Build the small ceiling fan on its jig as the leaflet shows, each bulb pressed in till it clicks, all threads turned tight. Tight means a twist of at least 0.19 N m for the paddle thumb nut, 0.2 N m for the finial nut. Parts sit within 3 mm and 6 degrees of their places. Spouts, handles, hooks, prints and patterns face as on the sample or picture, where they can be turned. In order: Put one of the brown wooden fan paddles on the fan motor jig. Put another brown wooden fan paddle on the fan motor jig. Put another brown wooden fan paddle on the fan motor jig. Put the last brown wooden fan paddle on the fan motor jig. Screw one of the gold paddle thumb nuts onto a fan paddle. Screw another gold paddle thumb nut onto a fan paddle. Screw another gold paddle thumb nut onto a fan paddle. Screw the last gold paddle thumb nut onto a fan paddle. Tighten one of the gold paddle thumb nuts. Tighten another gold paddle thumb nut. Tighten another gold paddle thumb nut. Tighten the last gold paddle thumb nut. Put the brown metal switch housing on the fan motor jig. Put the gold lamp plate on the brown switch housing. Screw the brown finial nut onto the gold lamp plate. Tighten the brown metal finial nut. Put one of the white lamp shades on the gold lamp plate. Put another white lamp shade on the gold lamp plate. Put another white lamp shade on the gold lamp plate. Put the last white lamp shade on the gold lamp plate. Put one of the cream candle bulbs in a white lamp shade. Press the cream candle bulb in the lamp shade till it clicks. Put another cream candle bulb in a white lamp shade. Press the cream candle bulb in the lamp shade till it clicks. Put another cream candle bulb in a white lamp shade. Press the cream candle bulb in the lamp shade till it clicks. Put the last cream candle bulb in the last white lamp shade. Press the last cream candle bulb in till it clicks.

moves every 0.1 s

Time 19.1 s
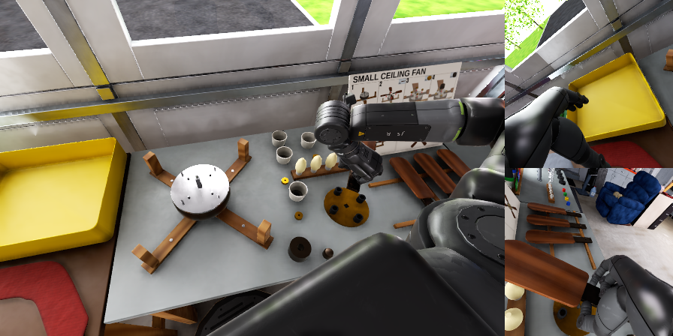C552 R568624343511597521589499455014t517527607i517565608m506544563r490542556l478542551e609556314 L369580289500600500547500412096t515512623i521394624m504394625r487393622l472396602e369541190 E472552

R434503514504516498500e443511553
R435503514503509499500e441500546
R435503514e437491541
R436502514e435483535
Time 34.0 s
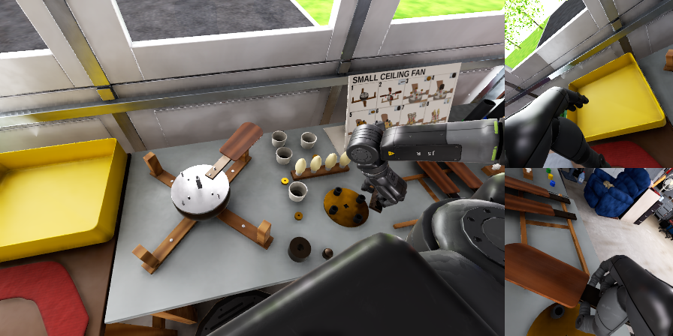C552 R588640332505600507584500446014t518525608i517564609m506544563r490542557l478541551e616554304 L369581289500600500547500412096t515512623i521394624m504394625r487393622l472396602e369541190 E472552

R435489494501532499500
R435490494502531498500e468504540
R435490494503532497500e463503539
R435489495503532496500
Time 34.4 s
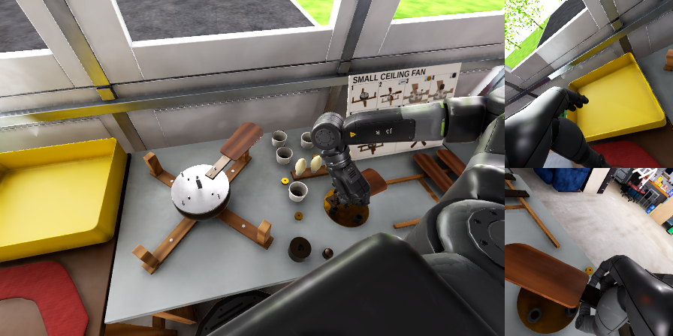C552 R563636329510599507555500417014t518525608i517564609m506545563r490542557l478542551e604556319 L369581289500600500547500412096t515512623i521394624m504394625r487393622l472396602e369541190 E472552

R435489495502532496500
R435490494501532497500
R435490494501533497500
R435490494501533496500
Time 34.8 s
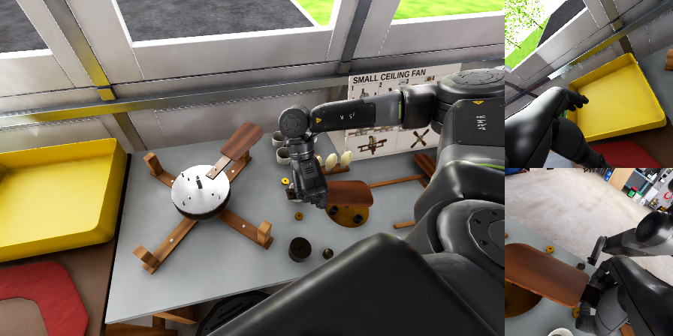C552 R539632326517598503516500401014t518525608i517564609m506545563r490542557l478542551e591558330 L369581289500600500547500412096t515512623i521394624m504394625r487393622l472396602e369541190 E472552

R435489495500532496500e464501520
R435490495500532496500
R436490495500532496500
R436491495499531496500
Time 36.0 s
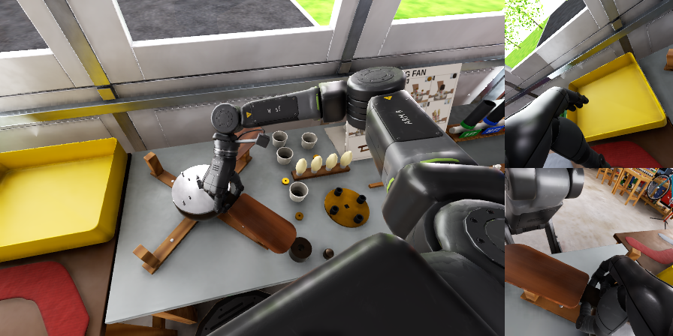C552 R487632321524596485445500416014t516525608i517564609m506545563r490543556l478542551e558564341 L369581289500600500547500412096t515512623i521394624m504394625r487393622l472396602e369541190 E472552

hold
hold
hold
hold
R503499499
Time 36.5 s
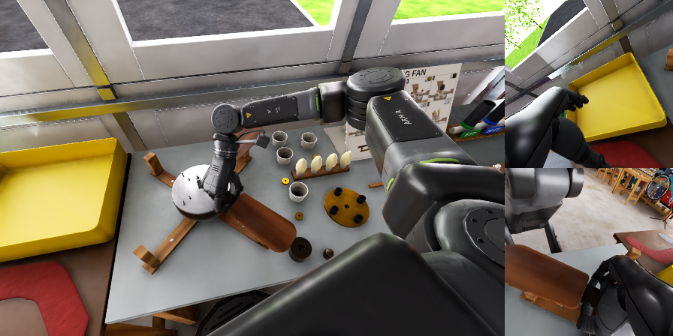C552 R486632321523596485445500416014t516525608i517564609m506545563r489543556l478542551e558564341 L369581289500600500547500412096t515512623i521394624m504394625r487393622l472396602e369541190 E472552

R504498498
hold
hold
hold
R501500500499500500500
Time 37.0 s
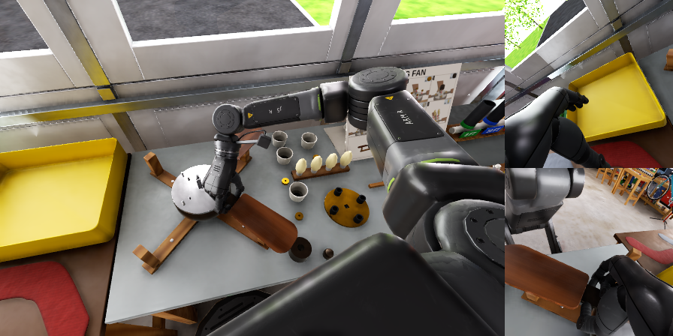C552 R487632321523596485445500416014t516525608i517564609m506545563r489543556l478542551e559564341 L369581289500600500547500412096t515512623i521394624m504394625r487393622l472396602e369541190 E472552

R501501500498500499500
R501502499498499499500
R501503499498498498500
R502503499498498498500
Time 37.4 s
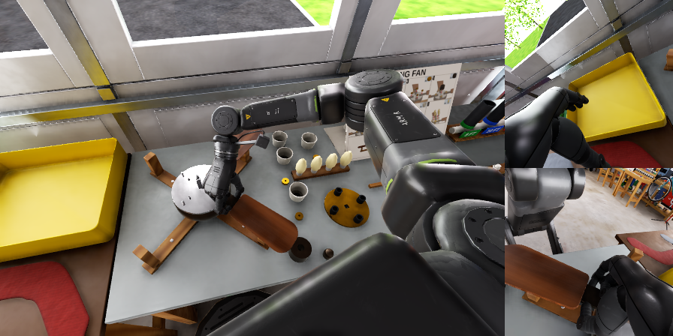C552 R487634321525595483446499416014t516525608i517564609m506545563r489543556l478542551e558565341 L369581289500600500547500412096t515512623i521394624m504394625r487393622l472396602e369541190 E472552

R502502499
R501502499
hold
R501502500500500501500
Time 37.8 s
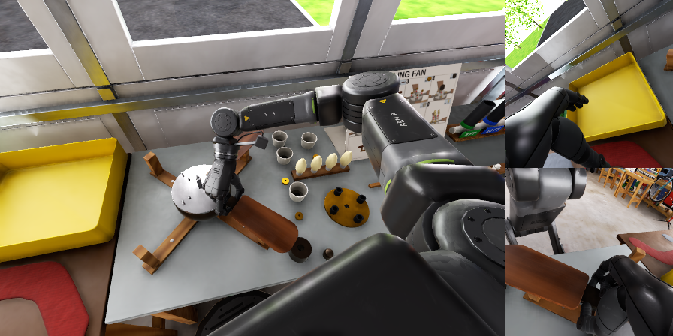C552 R487635321526595482447499415014t516525608i517564609m506545563r489543556l478542551e557566341 L369581289500600500547500412096t515512623i521394624m504394625r487393622l472396602e369541190 E472552

R501503500501500502500
R501504500502500504500
R502504499504500506500
R502505499505500508500
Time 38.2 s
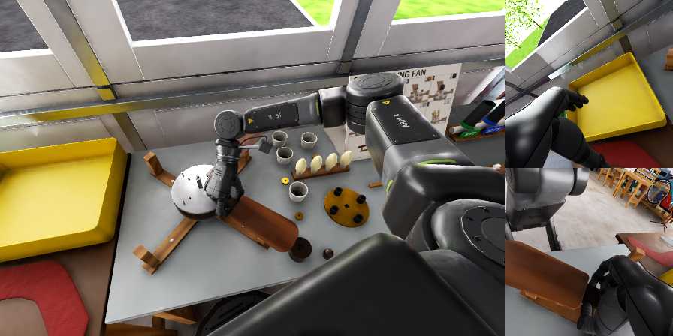C552 R487637321520597486447499415014t515525607i517564609m506545563r489543556l478542551e559567341 L369581289500600500547500412096t515512623i521394624m504394625r487393622l472396602e369541190 E472552

R502505500505500508500
R501504500504500508500
R501504499504500506500
R501503499
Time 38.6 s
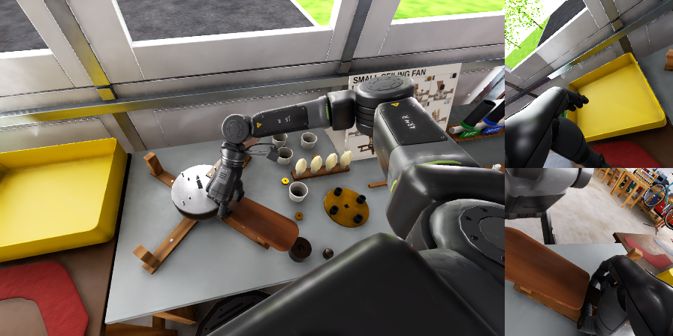C552 R487639321511599492447499415014t515525607i517564609m506545563r489543556l478542551e563567340 L369581289500600500547500412096t515512623i521394624m504394625r487393622l472396602e369541190 E472552

R501502499501500502500
hold
hold
R501500499500501500500e499496501
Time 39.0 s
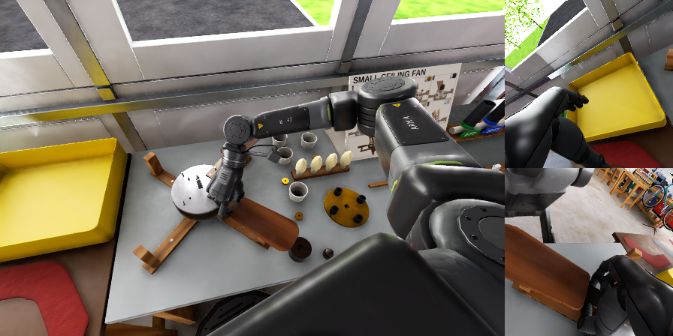C552 R487639321509599492447498415014t515525607i517564609m506545563r489543556l478542551e564568340 L369581289500600500547500412096t515512623i521394624m504394625r487393622l472396602e369541190 E472552

R501500499500502500500e500496501
R500500498500502500500e501498500
R500500498500502500500
hold
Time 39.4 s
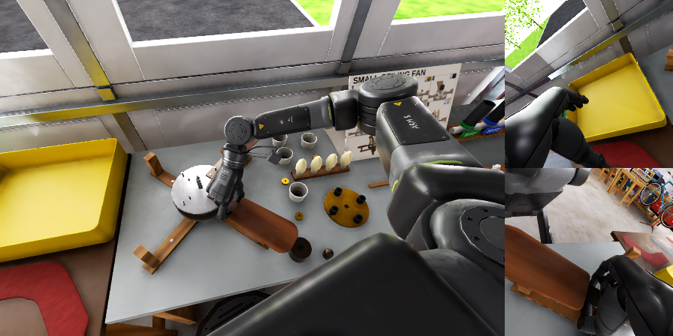C552 R486639321509599491444498417014t515525607i517564609m506545563r489543556l478542551e565567340 L369581289500600500547500412096t515512623i521394624m504394625r487393622l472396602e369541190 E472552

hold
Rt501509495
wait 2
Rt500505498i502492497
Rt499500500i500499500
Rt499499500i500501500
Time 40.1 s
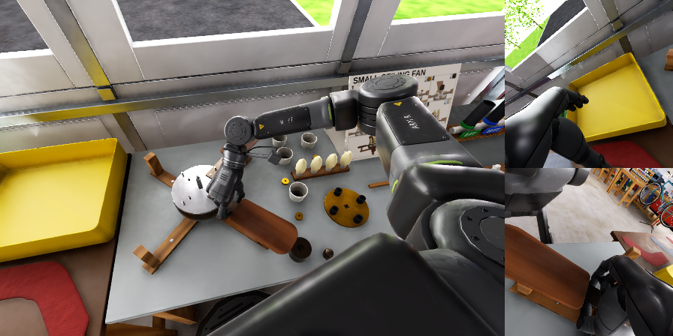C552 R486639321509599491444498417015t516525608i517565609m506545563r489543556l478542551e565567340 L369581289500600500547500412096t515512623i521394624m504394625r487393622l472396602e369541190 E472552

Rt499498500
Rt500498499i500501499
Rt500497500i500502500
Rt498492500i498511499m500499504r500498503l500499503
Rt499491501i498511499m500498507r501497504
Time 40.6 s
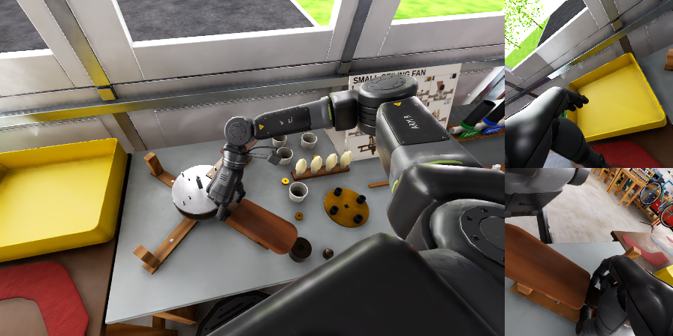C552 R487639321509599491444498417025t515518607i516572609m506544565r490542558l478541552e565567340 L369581289500600500547500412096t515512623i521394624m504394625r487393622l472396602e369541190 E472552

Rt500496500i499507499m500498507r500498506l501498506
Rt502501499m500500506
Rm500501505l500500503
Rt501502499r500500502l500500502
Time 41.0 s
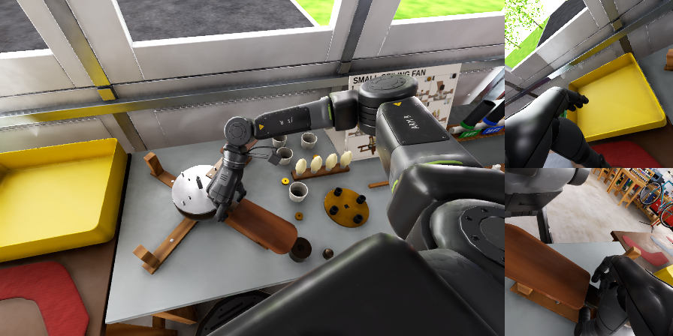C552 R487639321509599491444498417028t516517607i516577608m506543573r490540563l478540557e565567340 L369581289500600500547500412096t515512623i521394624m504394625r487393622l472396602e369541190 E472552

R501498500r500500502l500500502
Rl501499502
R501490500r500500502
R501477499
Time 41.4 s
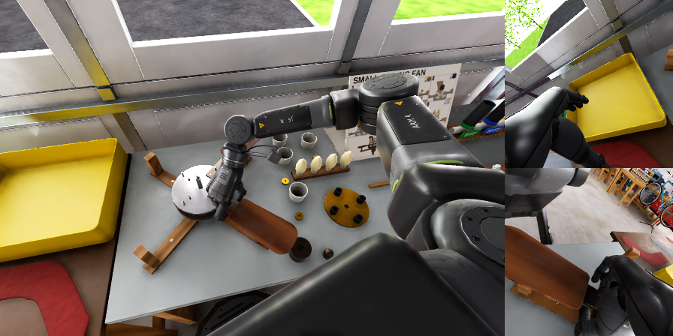C552 R486637321509599491444498417028t516518607i516577608m506544574r490540565l479539559e565566340 L369581289500600500547500412096t515512623i521394624m504394625r487393622l472396602e369541190 E472552

R510464501
R526459503500498500500
R544466505500493500500
R559482506500486500500
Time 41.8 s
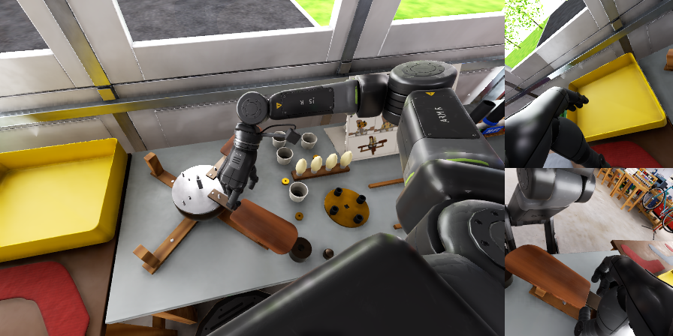C552 R498624322509599493449498414028t516518607i516577608m506544574r490540566l479539559e574559338 L369581290500600500547500412096t515512623i521394624m504394625r487393622l472396602e369541190 E472552

R566498507500479500500
R569506507500474500500
R568510507500471500500
R568512507500470500500
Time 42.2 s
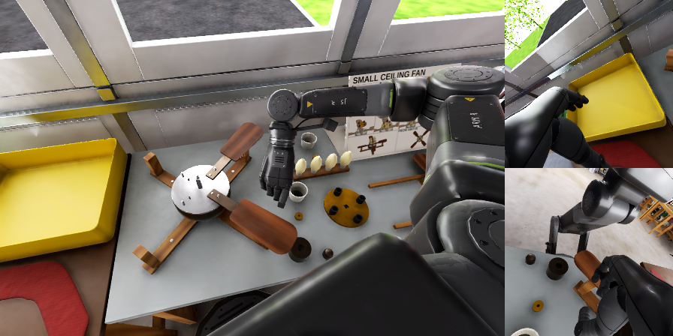C552 R524626325510599497481499402028t516518607i516577608m506544574r490540566l479539559e588558331 L369581289500600500547500412096t515512623i521394624m504394625r487393622l472396602e369541190 E472552

R568512507500470499500
R569512507500470499500
R568512508500471499500e527493480
R568512508500471500500
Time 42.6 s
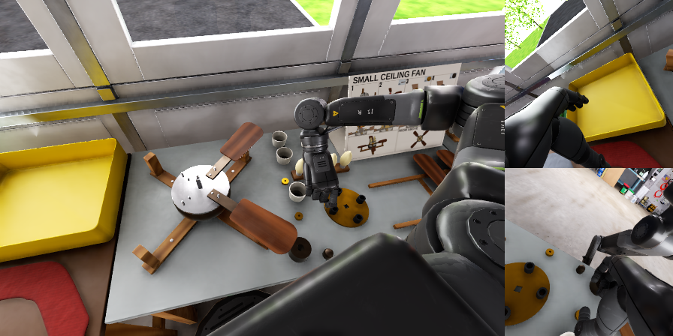C552 R550630328510599501520499402028t516518607i516577608m506544574r490540566l479539559e599557324 L369581289500600500547500412096t515512623i521394624m504394625r487393622l472396602e369541190 E472552

R568512508500470500500
R569512507500470500500
R568512507500471499500
R568512508500471499500
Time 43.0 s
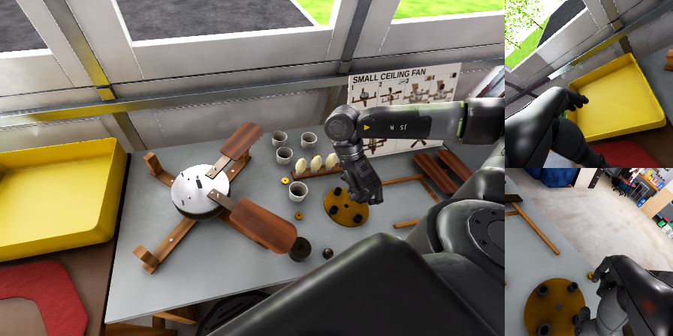C552 R576635332508600505556499417028t516518607i516577608m506544574r490540566l479539559e610555312 L369581289500600500547500412096t515512623i521394624m504394625r487393622l472396602e369541190 E472552

R568512508500470499500
R568512508500470500500
R569512508500470500500
R568512508501470500500
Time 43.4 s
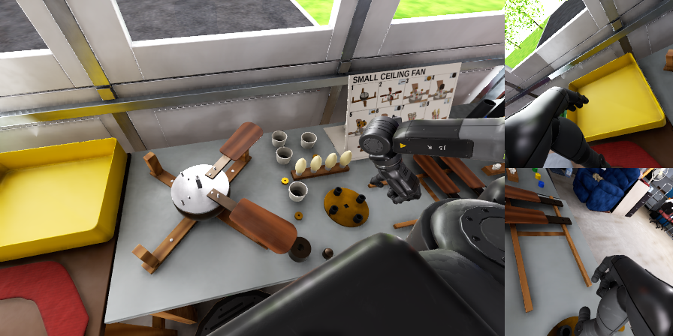C552 R602639335505600507584500445028t516518607i516577608m506544574r490540566l479539559e620552298 L369581289500600500547500412096t515512623i521394624m504394625r487393622l472396602e369541190 E472552

R568512508501470499500
R569511508500470499500e514489462
R568511509500471499500e511490465
R568511509500470500500e508490470
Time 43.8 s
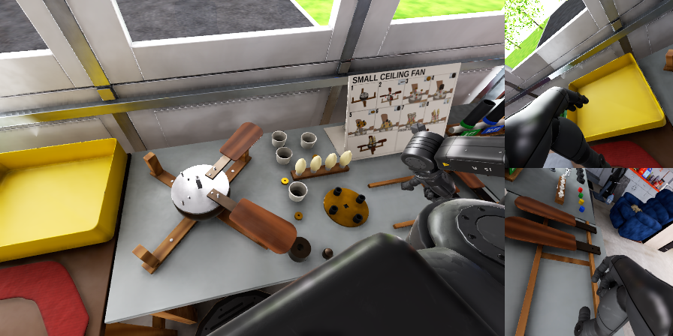C552 R628644338501600509598500481028t516518607i516577608m506544574r490540566l479539559e625548284 L369581290500600500547500412096t515512623i521394624m504394625r487393622l472396602e369541190 E472552

R567511509500471500500e505489477
R566511508500473499500e503493484
R561510508500478499500
R554508507500484499500
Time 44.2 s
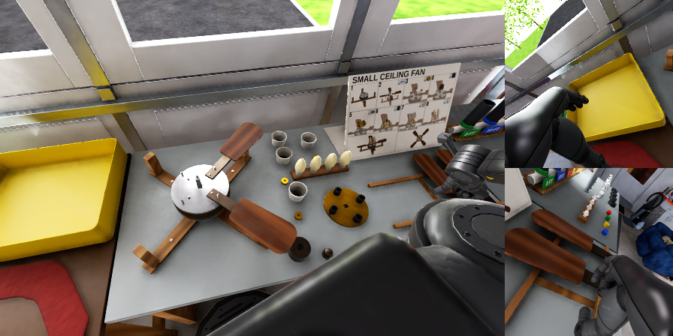C552 R653649341498600508599501514028t516518607i516577608m506544574r490540566l479539559e626545277 L369581290500600500547500412096t515512623i521394624m504394625r487393622l472396602e368541190 E472552

R544506507500490499500
R532505505500494499500
R520502504
R509500502
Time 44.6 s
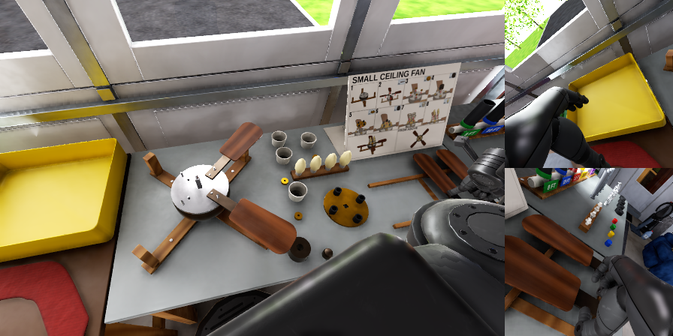C552 R665651342498600508598500521028t516518607i516577608m506544574r490540566l479539559e626546281 L369581290500600500547500412096t515512623i521394624m504394625r487393622l472396602e368541190 E472552

hold
hold
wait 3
R497499501
hold
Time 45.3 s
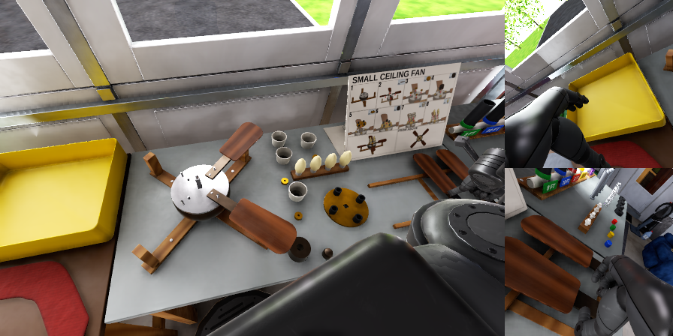C552 R665651342498600508598500521028t516518607i516577608m506544574r490540566l479539559e626546281 L369581290500600500547500412096t515512623i521394624m504394625r487393622l472396602e368541190 E472552

R497499501
hold
hold
hold
R500507500
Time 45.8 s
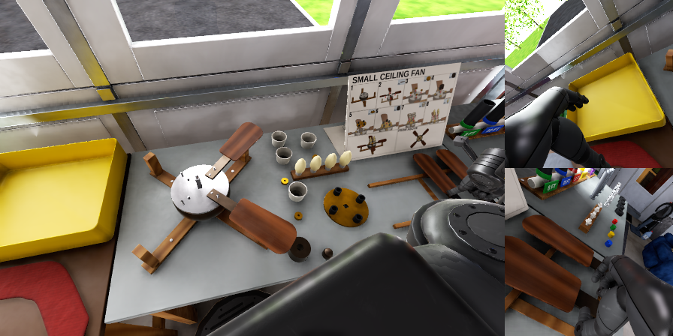C552 R664651343498600508598500521028t516518607i516577608m506544574r490540566l479539559e626546281 L369581290500600500547500412096t515512623i521394624m504394625r487393622l472396602e368541190 E472552

R500515500
R500519500
R500518501
R499515500e494505517
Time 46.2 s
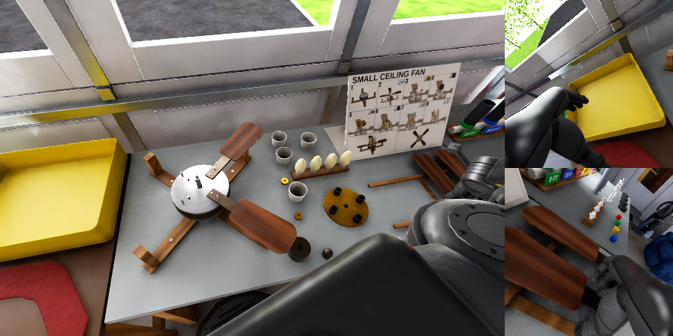C552 R665659342498600508598500521028t516518607i516577608m506544574r490540566l479539559e624549287 L369581290500600500547500412096t515512623i521394624m504394625r487393622l472396602e368541190 E472552

R499511500500501500500e495504514
R499505499e496501509
R499501500
hold
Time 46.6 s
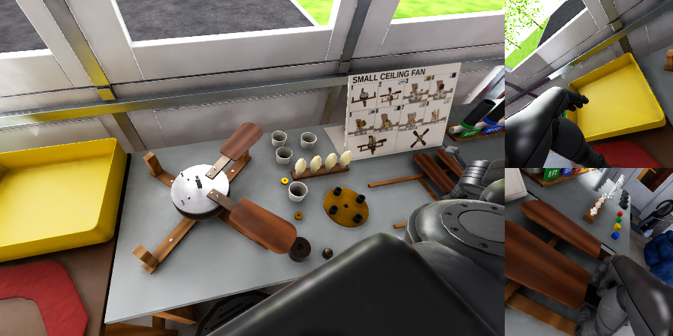C552 R665661342498600508598500520028t516518607i516577608m506544574r490540566l479539559e623549291 L369581289500600500547500412096t515512623i521394624m504394625r487393622l472396602e368541190 E472552

hold
Rt501505500i501495500
hold
Ri501495500
Rt500502500i500495500
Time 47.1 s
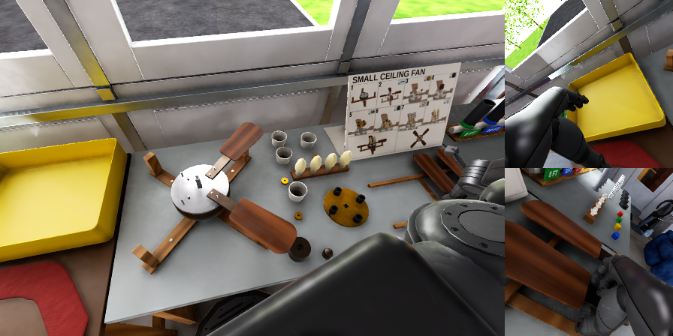C552 R665661342498600508598500520021t517522607i517572608m506544574r490540566l479539559e623550291 L369581290500600500547500412096t515512623i521394624m504394625r487393622l472396602e368541190 E472552

Ri501495500
Rt500499500i501495500
Rt500496500i501495500
Rt499496500i500495500
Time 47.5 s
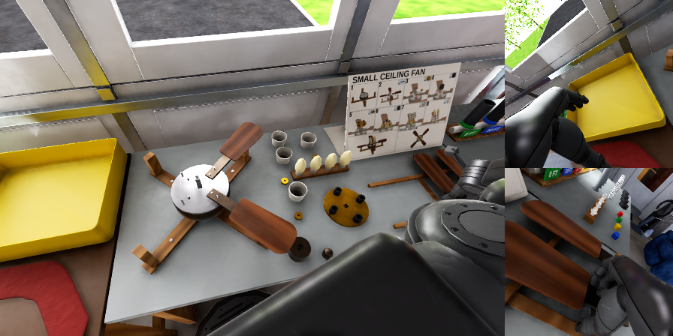C552 R665661342498600508598500520018t517522607i518566608m506544574r490540566l479539559e623550291 L369581290500600500547500412096t515512623i521394624m504394625r487393622l472396602e368541190 E472552

Ri500494500
Ri500494500
Rt500501500i500499499
Rt501506499i501496497m500500499r500500499l500500499
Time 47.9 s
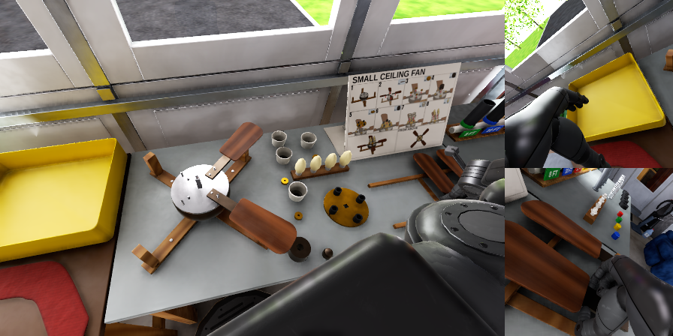C552 R665661342498600508598500520019t516519607i518561609m506544574r490540566l479539559e623550291 L369581290500600500547500412096t515512623i521394624m504394625r487393622l472396602e368541190 E472552

Rt501511497i502492495m500500497r500500497l500500497
Rt501513496i502489493l501500497
R499492500t500510496i502488493m500500497r500500497
R499480500m500500497r500500497l501501497
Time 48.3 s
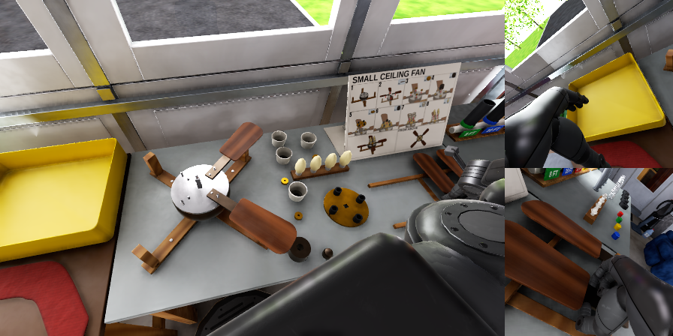C552 R665660342498600508598500520014t517524607i518563608m506544571r490540563l479539557e623549291 L369581289500600500547500412096t515512623i521394624m504394625r487393622l472396602e368541190 E472552

R499464500i502487494m500500497
R499449500m500500497r500500497
R494438500501499500500t500507496m500500497r500501497l500500498e508474457
R485435502501498500500e505475458
